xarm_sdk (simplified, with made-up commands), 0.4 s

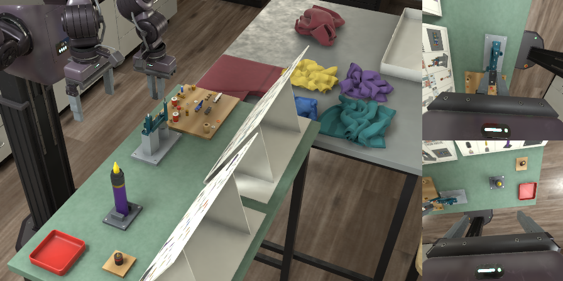R 441 -290 328, 0 0 -100, 0 -100 0, 110. L 442 -24 192, 0 1 -100, -100 -5 0, 15. Base. Camera 1134 -1083 1047, -34 69 -63, 90 44 0
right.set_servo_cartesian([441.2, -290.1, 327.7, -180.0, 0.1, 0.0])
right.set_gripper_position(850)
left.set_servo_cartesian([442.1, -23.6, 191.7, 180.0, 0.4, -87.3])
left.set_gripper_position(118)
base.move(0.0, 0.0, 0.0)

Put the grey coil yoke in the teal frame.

right.set_servo_cartesian([441.7, -289.2, 327.7, -180.0, 0.1, 0.0])
left.set_servo_cartesian([438.0, -35.3, 139.4, 180.0, 0.1, -89.2])
left.set_gripper_position(58)
base.move(0.0, 0.1, 0.0)
